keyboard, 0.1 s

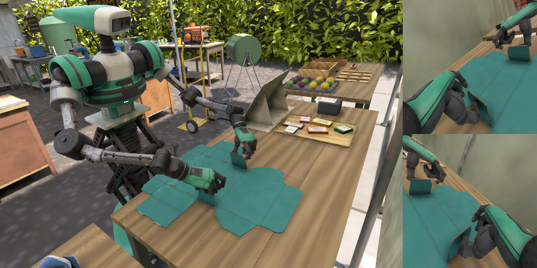R -13 556 636, 25 95 18, 96 -22 -15, 26, tips 23 19 105, 16 77 107, 6 44 74, -10 40 66, -22 39 60. L 121 558 817, -12 95 -30, -41 23 88, 26, tips 22 -19 105, 16 -77 108, 6 -44 74, -10 -40 66, -21 -39 60. Base. Camera 618, -4 46 89, 100 9 0

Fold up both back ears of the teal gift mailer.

R> d7 f8 w9 i2 e1 l1 z2 thumb -2 -1 0 L> a7 f8 s10 k1 q2 j1 z3 thumb 0 2 1
